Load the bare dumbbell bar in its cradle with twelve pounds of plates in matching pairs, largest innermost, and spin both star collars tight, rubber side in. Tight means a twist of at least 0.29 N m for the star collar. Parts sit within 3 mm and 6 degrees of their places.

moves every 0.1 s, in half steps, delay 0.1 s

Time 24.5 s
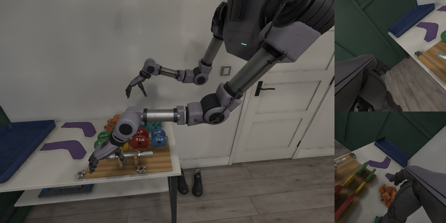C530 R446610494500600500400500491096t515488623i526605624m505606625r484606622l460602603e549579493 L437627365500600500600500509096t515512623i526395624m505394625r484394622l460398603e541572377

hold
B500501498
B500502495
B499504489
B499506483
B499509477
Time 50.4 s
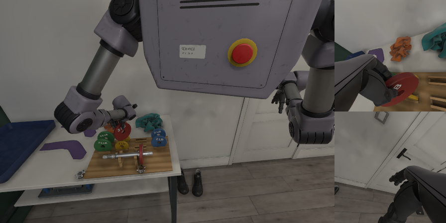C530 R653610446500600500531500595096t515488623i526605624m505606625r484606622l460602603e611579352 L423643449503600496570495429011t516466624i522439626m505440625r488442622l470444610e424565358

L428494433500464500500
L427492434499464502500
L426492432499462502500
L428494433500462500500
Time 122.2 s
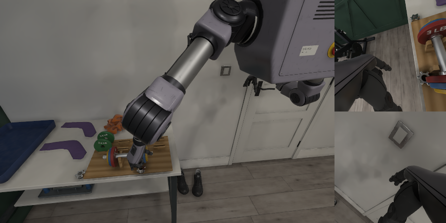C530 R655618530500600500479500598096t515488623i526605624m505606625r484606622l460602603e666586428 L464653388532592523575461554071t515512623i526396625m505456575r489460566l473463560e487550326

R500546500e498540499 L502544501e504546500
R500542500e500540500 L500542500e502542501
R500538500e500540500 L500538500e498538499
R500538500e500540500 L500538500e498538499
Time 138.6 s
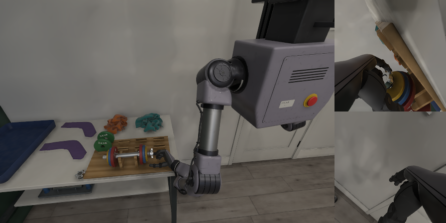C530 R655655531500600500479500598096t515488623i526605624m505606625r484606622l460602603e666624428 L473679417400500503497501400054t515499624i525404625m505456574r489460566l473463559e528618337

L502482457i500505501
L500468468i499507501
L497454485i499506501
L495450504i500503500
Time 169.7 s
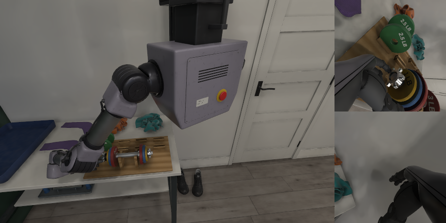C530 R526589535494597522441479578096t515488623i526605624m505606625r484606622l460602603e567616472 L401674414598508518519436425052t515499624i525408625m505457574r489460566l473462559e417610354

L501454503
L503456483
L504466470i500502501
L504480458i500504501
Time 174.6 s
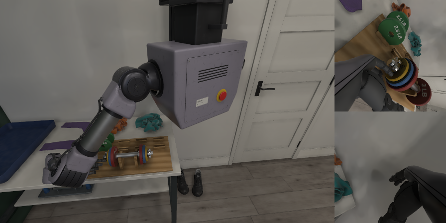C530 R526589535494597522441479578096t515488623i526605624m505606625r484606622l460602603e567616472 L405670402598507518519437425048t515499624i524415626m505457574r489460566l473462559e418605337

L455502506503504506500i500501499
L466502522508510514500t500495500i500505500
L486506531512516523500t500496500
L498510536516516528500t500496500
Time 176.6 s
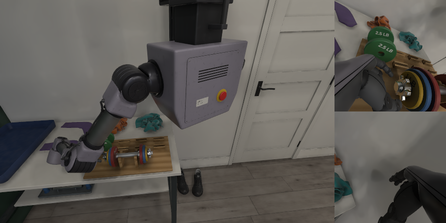C530 R526589535494597522441479578096t515488623i526605624m505606625r484606622l460602603e567616472 L397675418587549498516468407036t515488624i524418626m505457574r489460566l473462559e417610354

L506498501493504517500t500494500i500505500r500500499
L506496501490506522500t501482498i499517498m500500497r500500497l500500498
L508496502489506526500t500499500i500501500m500499500r500499500l500500501
L508496502490506524500m500500501r500500501l500500501
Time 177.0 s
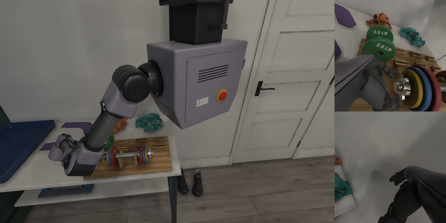C530 R526589535494597522441479578096t515488623i526605624m505606625r484606622l460602603e567616472 L397675418583556494517466408030t515484624i523422626m505457574r489460566l473462559e419610350

L511496502493504519500l500500501
L521498503
L530500504
L522502501
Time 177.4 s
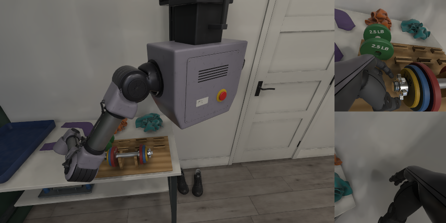C530 R526589535494597522441479578096t515488623i526605624m505606625r484606622l460602603e567616472 L400675419572568487519463409030t515484624i523422626m505457575r489460566l473462560e422611345

hold
hold
hold
hold
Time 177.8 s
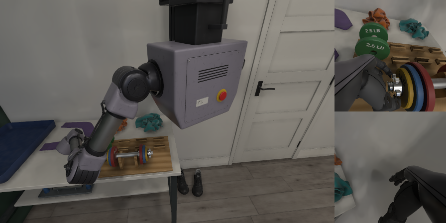C530 R526589535494597522441479578096t515488623i526605624m505606625r484606622l460602603e567616472 L403675419572568487519463409031t515485624i523422626m505457575r489460566l473462560e424612344

Lt500496500i500504500
L500498500504500500500t500494500i500505500
L500498500506500501500i500505500
L500500500504500500500t500501500i499505500
L500500500504500500500t501488498i499513497m500500498r500500499l500500499
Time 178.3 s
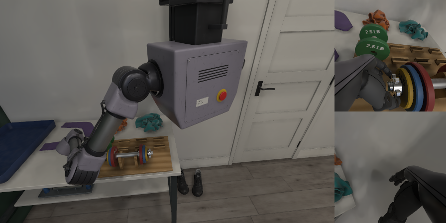C530 R526589535494597522441479578096t515488623i526605624m505606625r484606622l460602603e567616472 L403675419572569489519465408025t515481624i523426626m505457575r489460566l473462560e423611343

L500500500506500501500t503474493i498526491m500500497r500500497l500500497
L501500498513500501500t504462487i497535485m500500497
L499500497518500501500i497533486m500500497r500500497l500500497
L499500497522500501500t505463487i497534486m500500497r500500497l500500498
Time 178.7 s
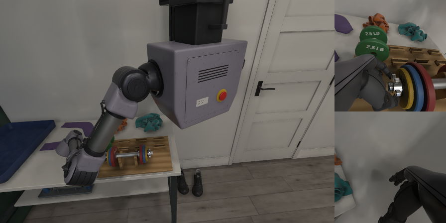C530 R526589535494597522441479578096t515488623i526605624m505606625r484606622l460602603e567616472 L403675419572569493519470406021t514479624i523430625m505457572r489460564l473462557e423611342

L499500497524500502500m500500497l500500498
L499502497526500503500m500500497r500500497l500500498
L499502497526500503500
L499502497524500502500m500500497r500499497l500499498
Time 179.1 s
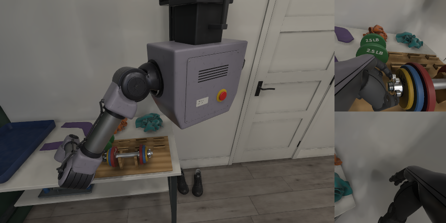C530 R526589535494597522441479578096t515488623i526605624m505606625r484606622l460602603e567616472 L403675419570571505519487403020t514478624i523430625m505456568r489460560l473462555e422608337

L501502498524500502500
L501502498520500502500m500500497r500499498l500499498
L501502498513498501500
L501502498512498500500
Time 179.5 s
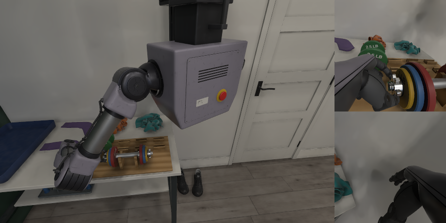C530 R526589535494597522441479578096t515488623i526605624m505606625r484606622l460602603e567616472 L403675419569570515519502402020t515478624i523430625m505456565r488459557l473461553e422606335

L501502498511500502500m500499499r500499499l500499499
L500502500509500501500
L500502500511500502500
L501502498518500501500
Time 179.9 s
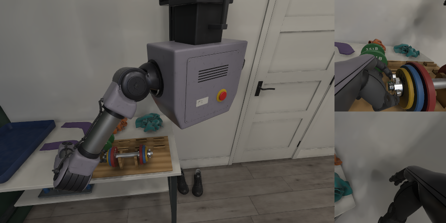C530 R526589535494597522441479578096t515488623i526605624m505606625r484606622l460602603e567616472 L403675419569569520520508402021t514478624i523430625m505456563r488458556l472460551e422606335

L501502498522500501500
L501502498524500502500
L501502498524500502500
L501502498527500502500
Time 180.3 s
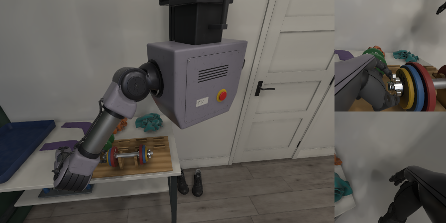C530 R526589535494597522441479578096t515488623i526605624m505606625r484606622l460602603e567616472 L402675419568567529519522404021t515478624i523430625m505455563r488458556l472460551e422606335

L500500500496500500500
hold
L500500500
hold
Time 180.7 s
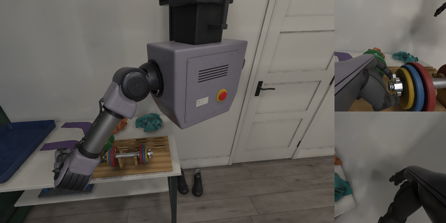C530 R526589535494597522441479578096t515488623i526605624m505606625r484606622l460602603e567616472 L403675419568567530519524405021t514478624i523430625m505455563r488458556l472460551e422606335

hold
L500500500496500500500t503475493i498523492
L499500502491500499500t501494499i500506499
L499498502490500501500t500501500i500499500
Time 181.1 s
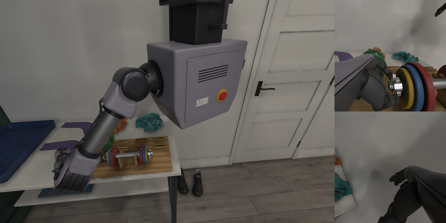C530 R526589535494597522441479578096t515488623i526605624m505606625r484606622l460602603e567616472 L403675419568567529520522404021t514478624i523430625m505455563r488458556l472460551e422606335

L499498502491500499500
L499498502493500500500t500501500
L497498501496500500500i500500499
L482498499t501503500i500497500
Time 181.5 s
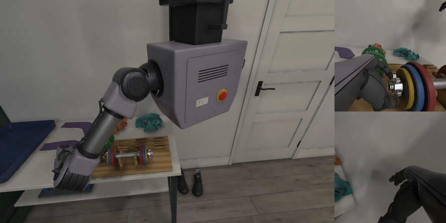C530 R526589535494597522441479578096t515488623i526605624m505606625r484606622l460602603e567616472 L402675419569569525520515403024t513480624i523428625m505455563r488458556l472460551e422606335

L466498499t502508500i501492501m500501504r500501504l500501503
L464498498t501510500i501489501m500500506r500502506l500501504
L476500498t501506500i501493500m500500506r500502506l500501505
Lt500502500i500499500m500500506r500501505l500501505
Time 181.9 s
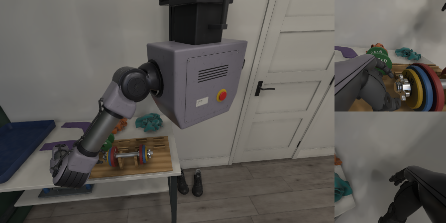C530 R526589535494597522441479578096t515488623i526605624m505606625r484606622l460602603e567616472 L398675419569568524520514403031t515485624i523422626m505456565r488459558l473461553e419606338

Lm500501505r500500504l500501504
L500500500i500501500
Lm500500502
Lr500500501l500500501
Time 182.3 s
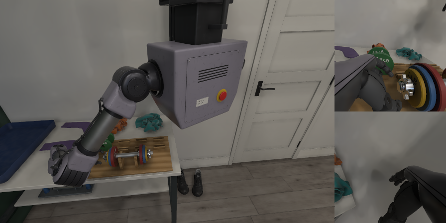C530 R526589535494597522441479578096t515488623i526605624m505606625r484606622l460602603e567616472 L396675418569568524520514403037t515489624i524419626m505457573r489460565l473462559e419606339

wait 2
L497500501
hold
L500500500
hold
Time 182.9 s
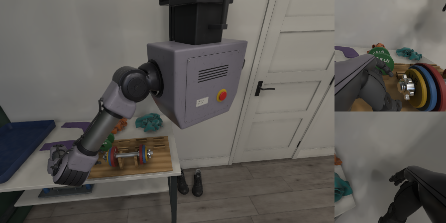C530 R526589535494597522441479578096t515488623i526605624m505606625r484606622l460602603e567616472 L395675418569569524520514403037t515489624i524419626m505456574r489460566l473462560e418606339

hold
L496476500t500504500i500496500
L491448499t500507500i501493500
L489426498t500510500i501490500
L496420500t500511500i501489500
